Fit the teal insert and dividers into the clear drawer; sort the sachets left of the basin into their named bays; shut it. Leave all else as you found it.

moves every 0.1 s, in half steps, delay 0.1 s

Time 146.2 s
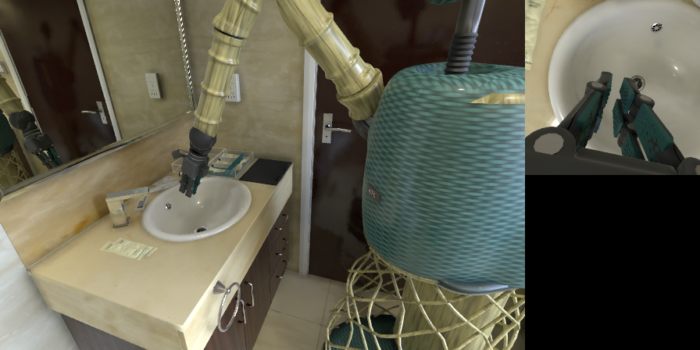C527 R422623472461591515541503591014e501465447

R398514426503490505500
R400510429503490505500
R411510438503490505500e460542499
R425510443503492505500
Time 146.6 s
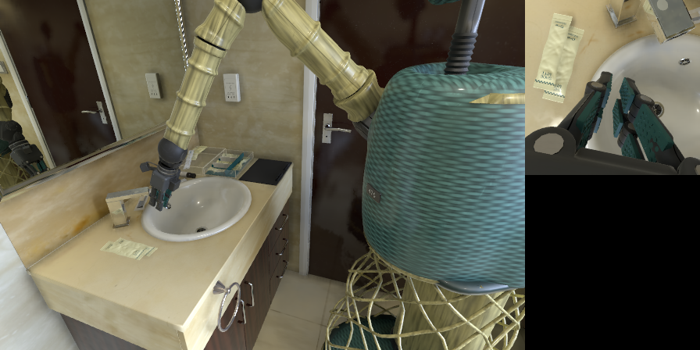C527 R400626456457589515535501594014e491474451

R443506447501494504500
R464504460500494503500
R486502483
hold
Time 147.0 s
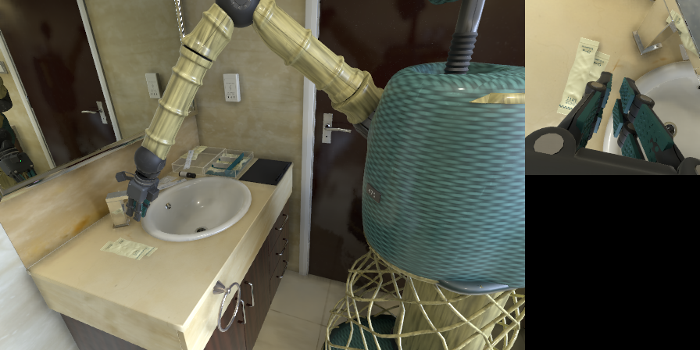C527 R387628445455588514530500595014e485481451

R502498499
hold
R495504496500500500486
R483520487
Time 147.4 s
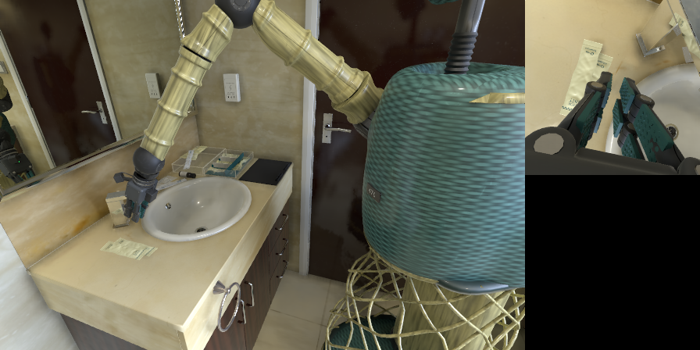C527 R387627444454588514530500595014e485481450

R469536473500502500500
R453554458
R447564450500502500500
R449568453
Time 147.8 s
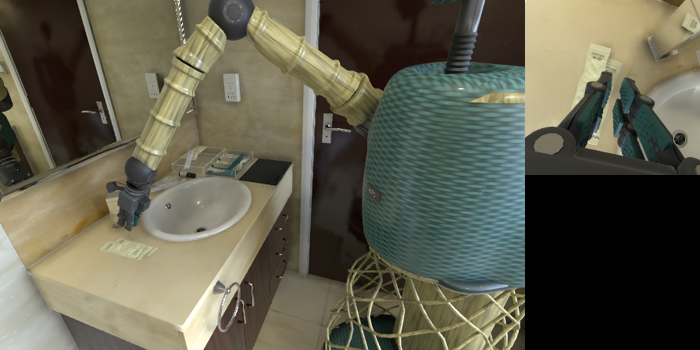C527 R380635439455588515531500595012e479489449

R460564462
R478554479501502502500
R492540486
R496520478
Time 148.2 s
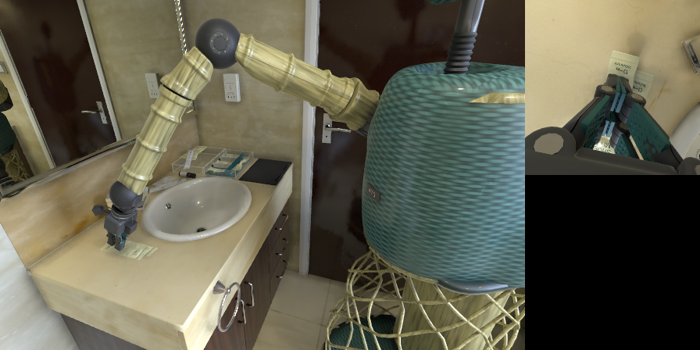C527 R372649431455588516532499595000e471505444

R497504465
R493504453
R491504450
R494504457
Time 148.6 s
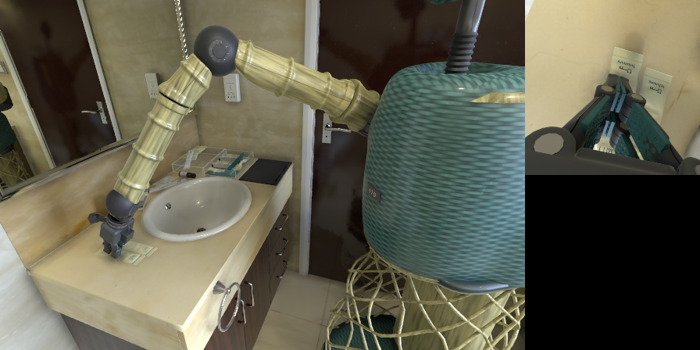C527 R371651424455588516532500595000e470508439

R496504471
R500504486
hold
hold
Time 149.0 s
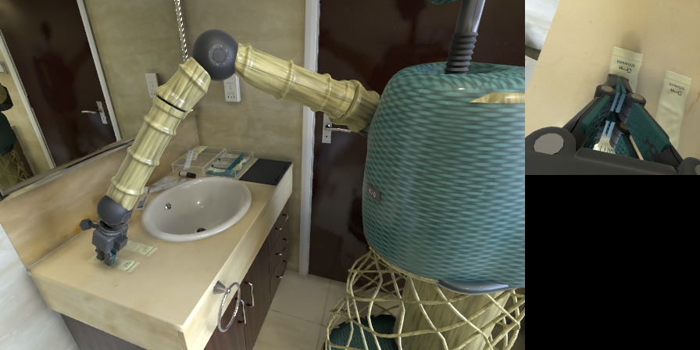C527 R370651417455588516532499595000e470510436

R502482499500500500540
R504456499500500500540
R514432502500500500540
R527426503500500500540
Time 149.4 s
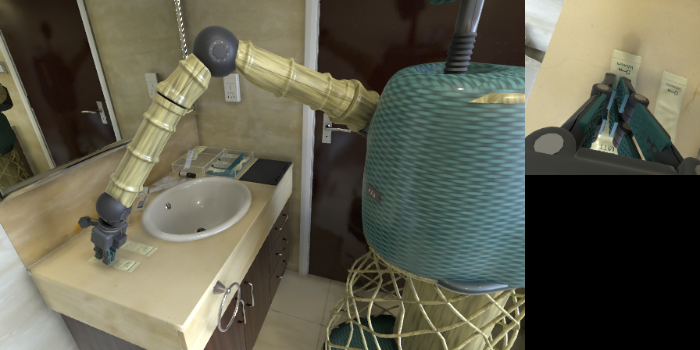C527 R370647417455588516532499595014e472506437

R527438503500500500523
R522458504
R512480503
hold
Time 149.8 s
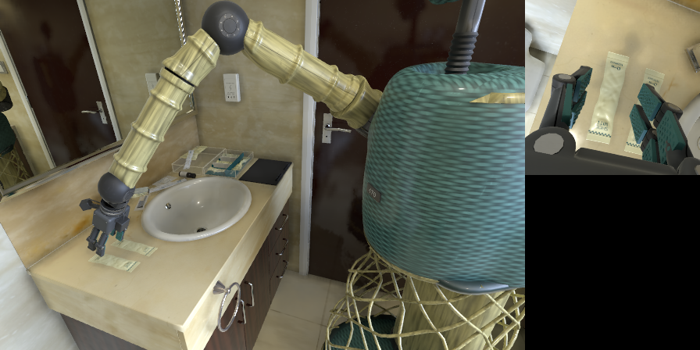C527 R375634418454588516532500595061e478494439

hold
hold
hold
hold
R490522503498498501494
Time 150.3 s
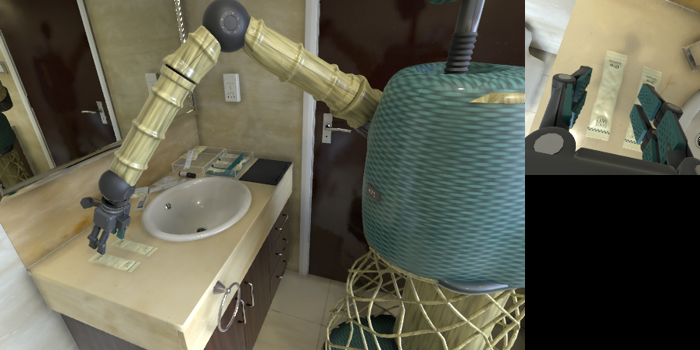C527 R376633418455588516532500595061e478494440

R480548507
R480568510500498500500
R485568506500496500500
R494556502
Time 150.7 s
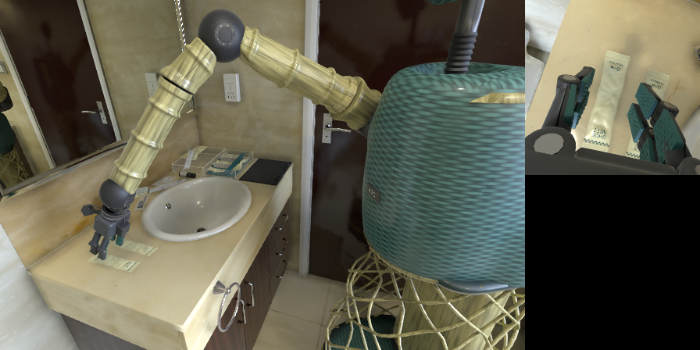C527 R372642419454588515531500595055e474501439

R499538498
R500518500
R502506499
hold
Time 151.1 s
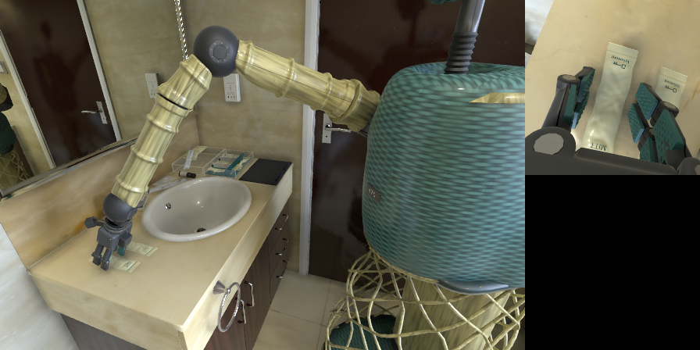C527 R371651420454588514530500595055e471508437

hold
R502500499500500500460
R502500499500500500460
R500502497498500501460
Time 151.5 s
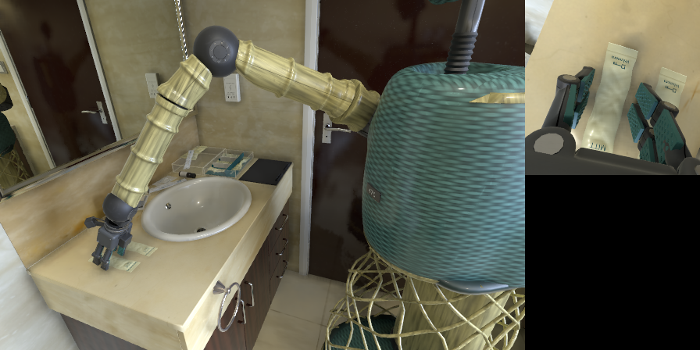C527 R372651420454588515530500595053e471508436

R499504498498500501467
R499504498
R500504500
hold
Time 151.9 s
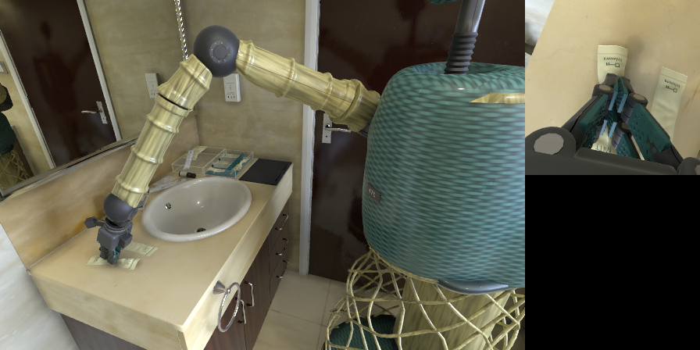C527 R372651419454588514530500595001e471508436

R500506500
hold
hold
R500502500
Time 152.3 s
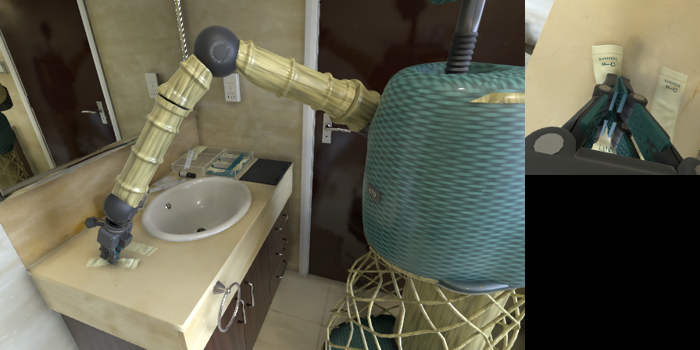C527 R372651419454588514530500595001e471508436

R500492500
R500468500
R500442500
R502434499
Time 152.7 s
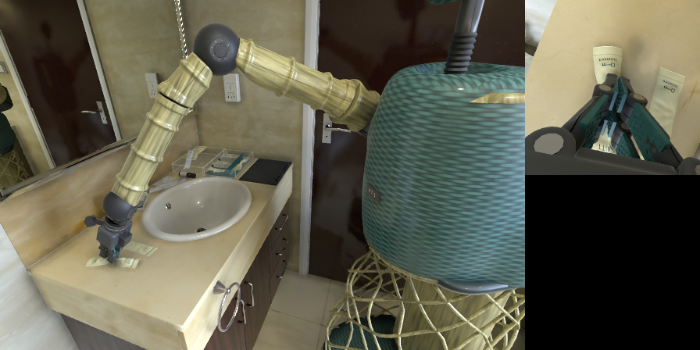C527 R371648420454588514530501595001e472506437

R501442502
R498468501
hold
hold
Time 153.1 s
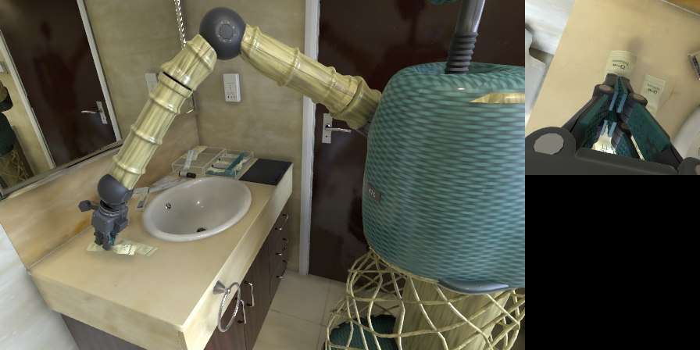C527 R372637420454588514530501595001e475498442

hold
hold
hold
hold
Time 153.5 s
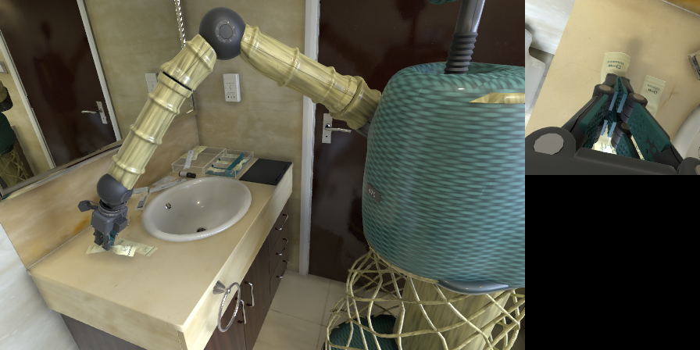C527 R371637420454588514530501595001e475498442

hold
hold
hold
hold
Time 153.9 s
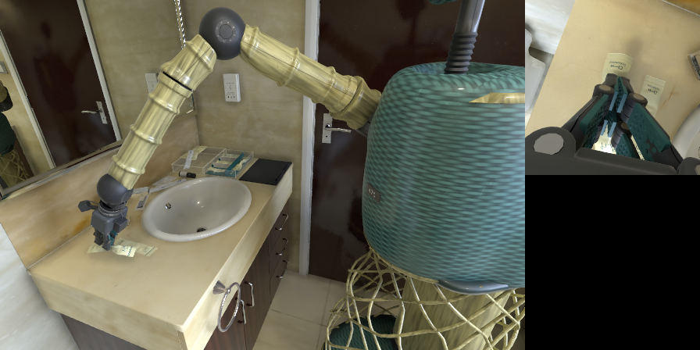C527 R371637420454588514530501595001e475498442

hold
hold
hold
hold
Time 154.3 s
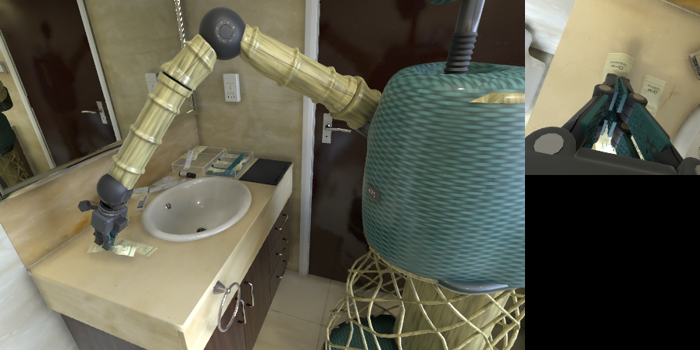C527 R371637420454588514530501595001e475498442

hold
hold
hold
hold
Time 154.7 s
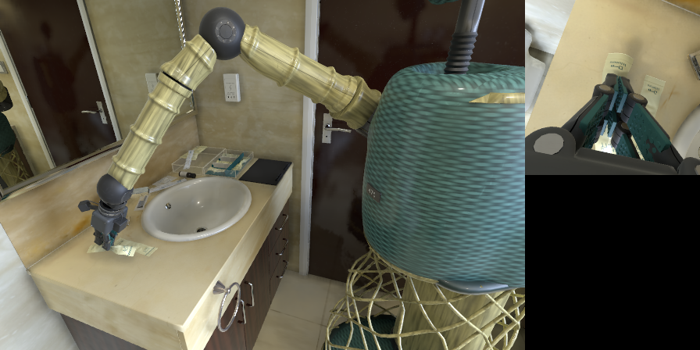C527 R371637420454588514530501595001e475498442

hold
hold
hold
hold
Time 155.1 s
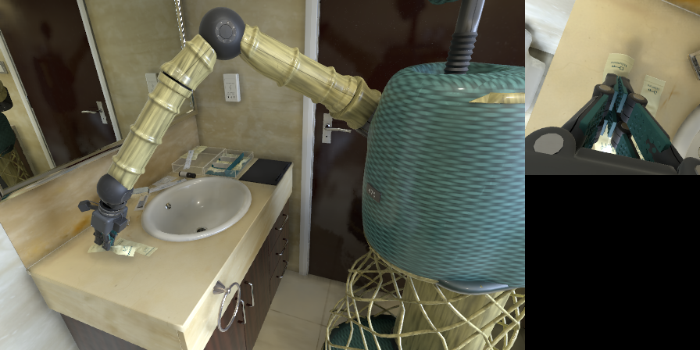C527 R371637420454588514530501595001e475498442

hold
hold
hold
hold
hold
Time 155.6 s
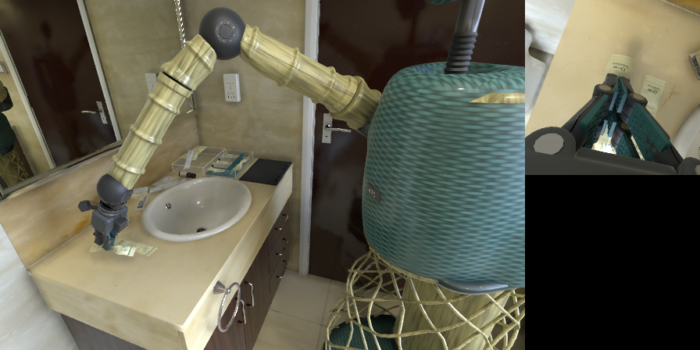C527 R371637420454588514530501595001e475498442

hold
hold
hold
hold
hold
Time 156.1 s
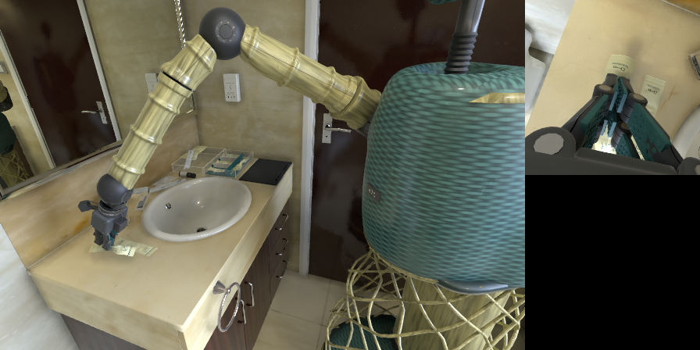C527 R371637420454588514530501595001e475498442

hold
hold
hold
hold
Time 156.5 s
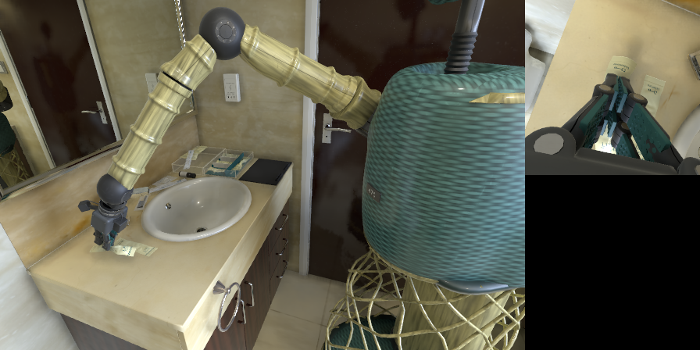C527 R371637420454588514530501595001e475498442

hold
hold
hold
hold
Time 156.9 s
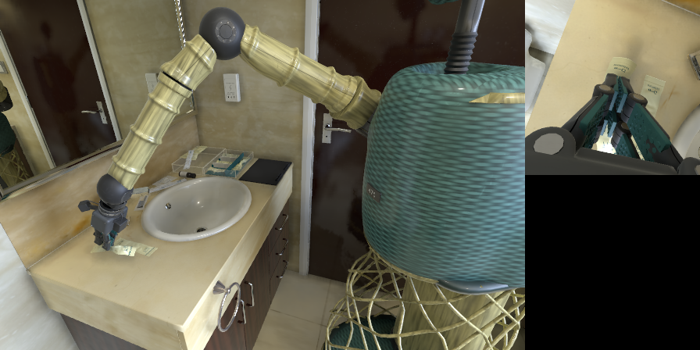C527 R371637420454588514530501595001e475498442

hold
hold
hold
hold
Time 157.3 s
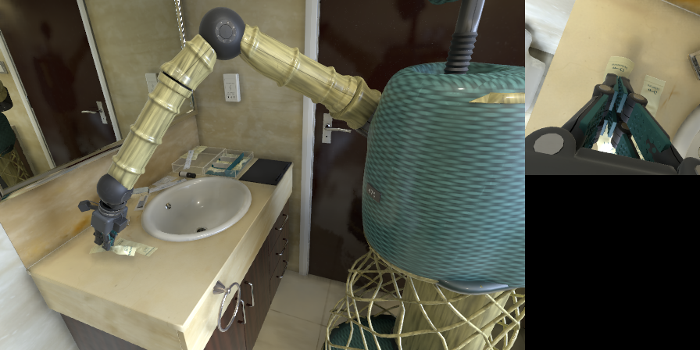C527 R371637420454588514530501595001e475498442

hold
hold
hold
hold
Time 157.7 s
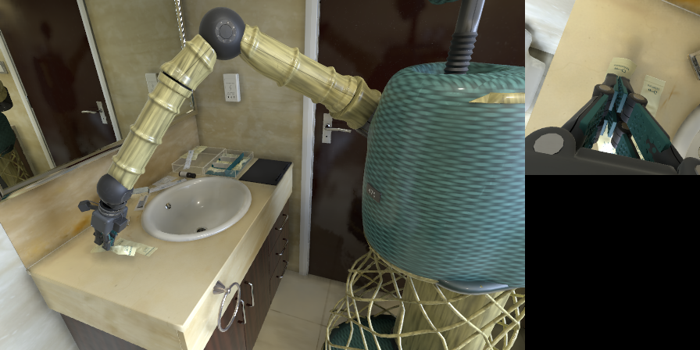C527 R371637420454588514530501595001e475498442

R501474502
R506448508500502500500
R520430532499508498500e526448540
R537428559499516498500e537436545
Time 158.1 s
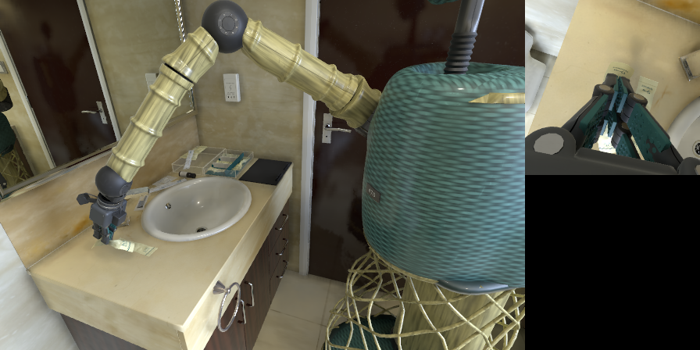C527 R372632420454588514530501595001e477494443

R551434579499520498500
R559444586500522497500
R564446589499524496500
R565448591499524496500
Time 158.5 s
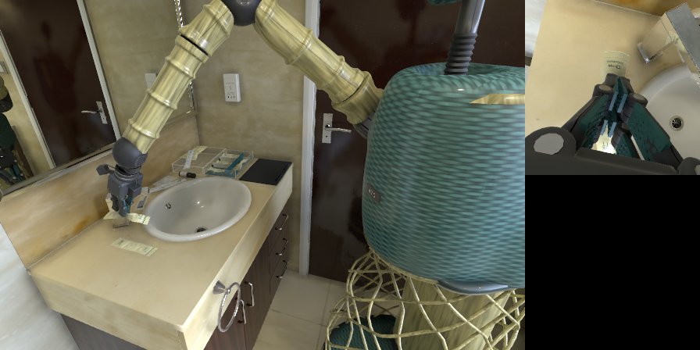C527 R382617436456588519543501590001e486479452

R565450594500524497500
R565452594500526497500
R564456592500526497500
R563462598500526497500
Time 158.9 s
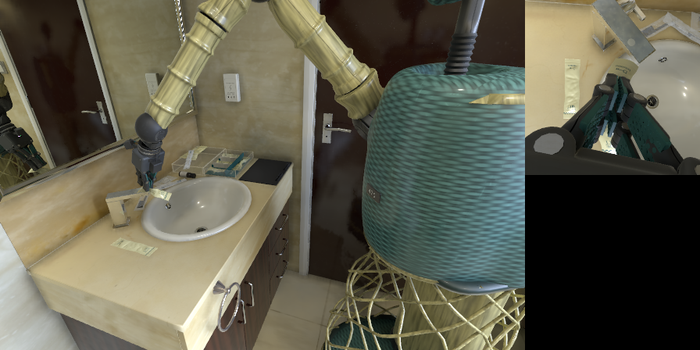C527 R398605459463589527560501580001e498466460

R560472605500528497500
R558480609500528497500
R555490611500530497500
R552498610500530497500
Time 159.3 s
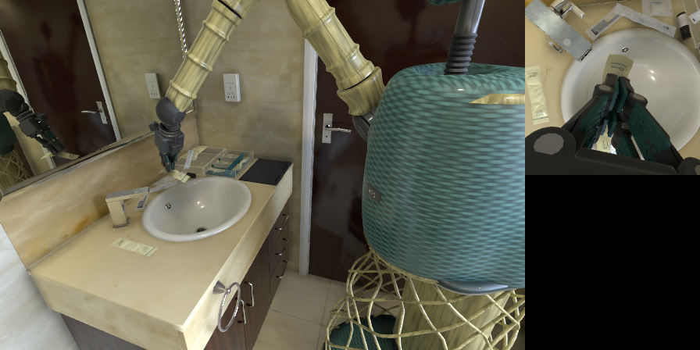C527 R409599479469589532573501568001e507458469

R550506612503530498500
R546512612503532498500
R545520611502532499500
R546524612502532499500
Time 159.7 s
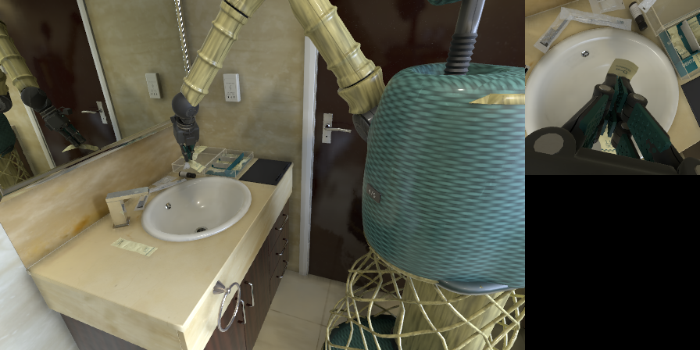C527 R421601506479590539588500547001e510456476

R546526612503530498500
R546528609504530499500
R547526607503532500500e483516532
R550526607503532500500e485518540
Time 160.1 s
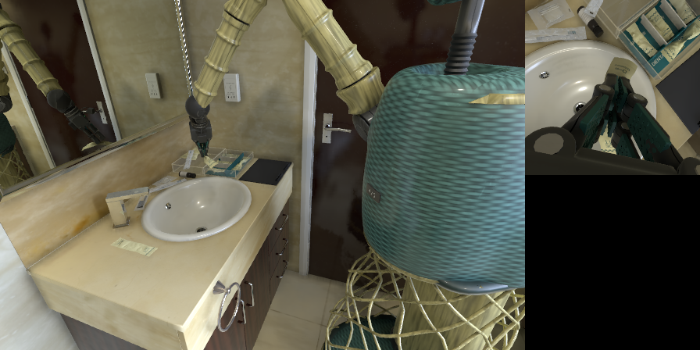C527 R431607531489589544597499526001e508459482

R552528608503530500500
R554528606503530500500
R553528605503532500500
R552530603503532500500
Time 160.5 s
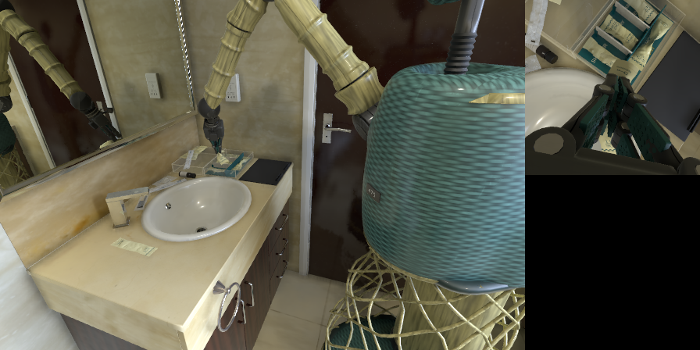C527 R443613555500589546600499502001e505463492

R550534604504530499500
R546540602503530500500
R542550590503526500500
R536560575503520500500
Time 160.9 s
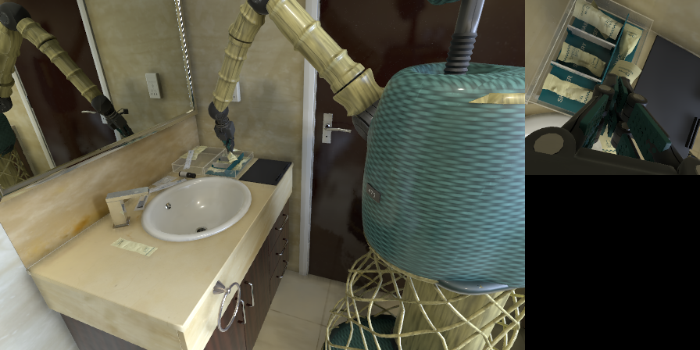C527 R453621578510588546598500479001e501471504

R520566542503512500500
R507568510
R499560496500500500500
R499552496
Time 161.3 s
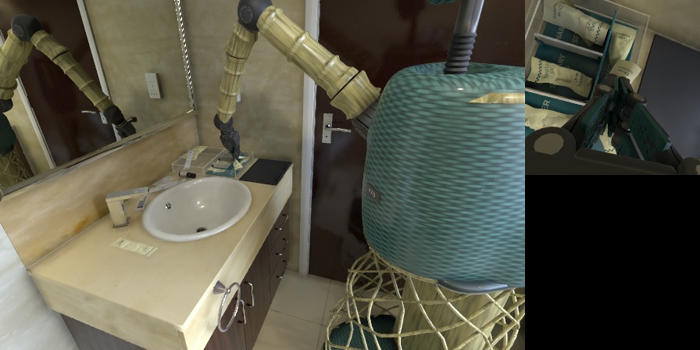C527 R457634586514587546596500472001e492482510

R502544499
R502534499
R499518496
hold
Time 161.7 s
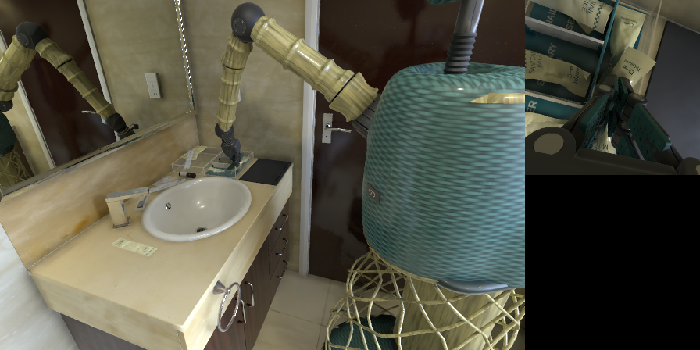C527 R457645586514588546596499472001e487490510

hold
hold
hold
hold
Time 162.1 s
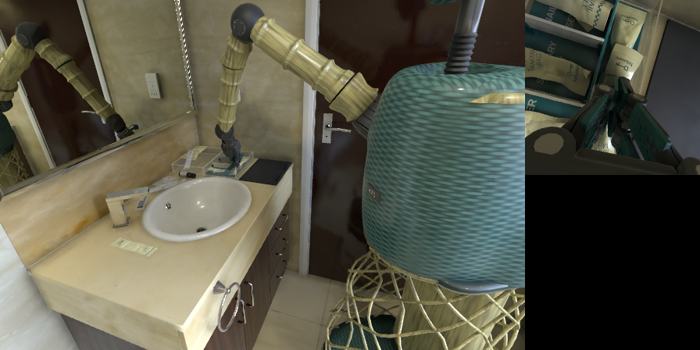C527 R457645585514588546596500472001e486491510

hold
hold
hold
hold
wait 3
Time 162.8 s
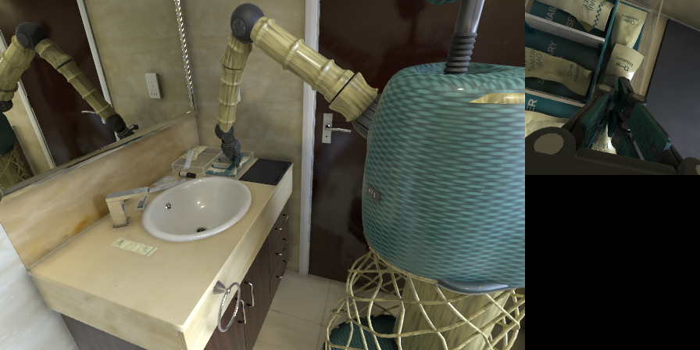C527 R457645585514588546596500472001e486491510

hold
hold
R500498500500500500510
R500498500500500500507
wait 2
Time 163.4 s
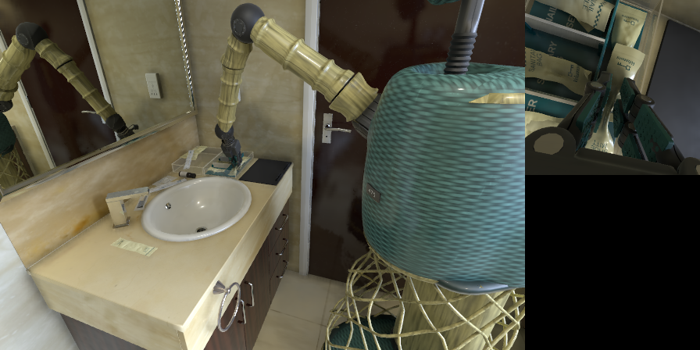C527 R457645585514588546596500472014e486491510

R502486499
R502462499
R497434490500498500500
R493414476500494500500
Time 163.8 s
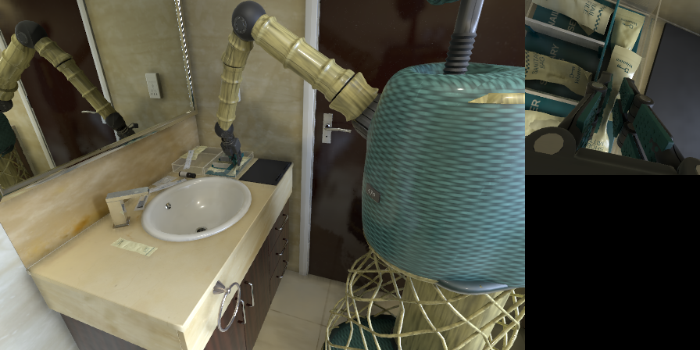C527 R457642585514588546596500472013e488488510

R487420450499486498500
R479448416499478496500
R475476393498472494500
R469490382498468494500
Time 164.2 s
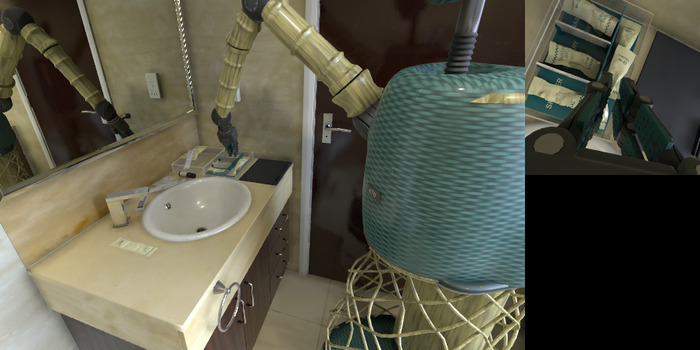C527 R454626574510588547598499482013e496475502

R469494382497468495500e502478437
R469496384495468496500e504480448
R467498388495468496500e506484449
R465498385496468498500e506486449
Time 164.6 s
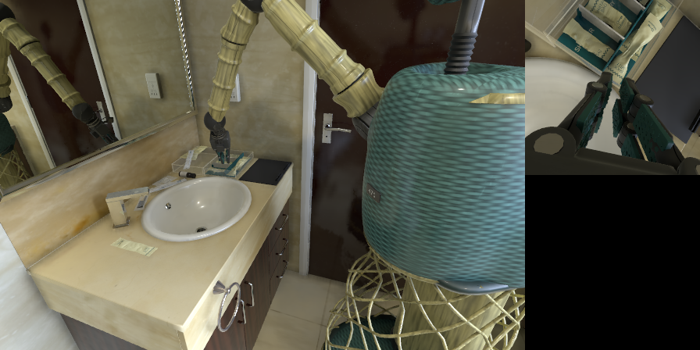C527 R447625549502589546600495507013e496470487

R462496385496468498500e507486451
R461496387494466499500
R460498389496466501500
R457498388496466501500
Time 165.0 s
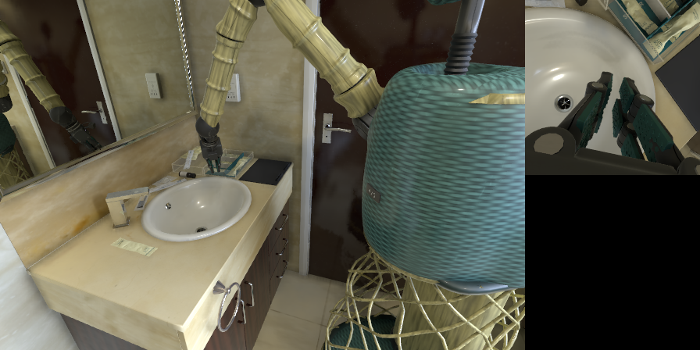C527 R439624524492590543595493531013e497467475

R452500389496466501500
R448500392497466502500
R443502396498466504500
R437504398496466505500
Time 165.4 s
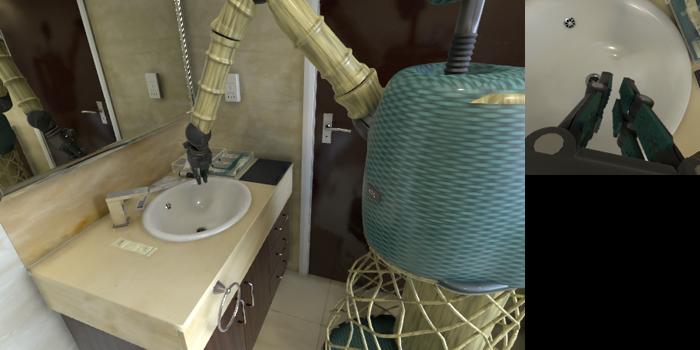C527 R428624499481590538583495555013e497467463

R433506400496464505500
R430508405498464504500
R425508406499464506500
R424508407499464506500
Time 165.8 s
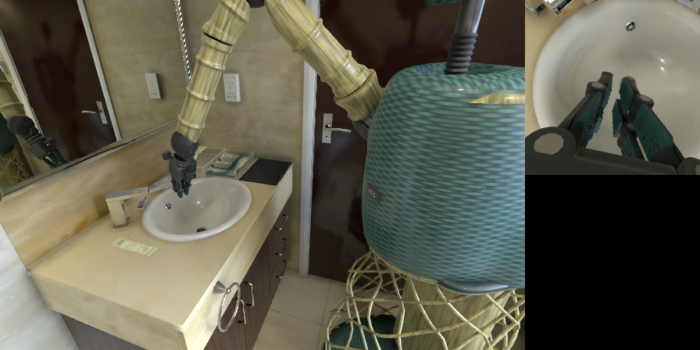C527 R414625477469590530566497575013e494470455

R426508410499466506500
R431506421499468506500
R445506436499472506500
R461502449499480506500
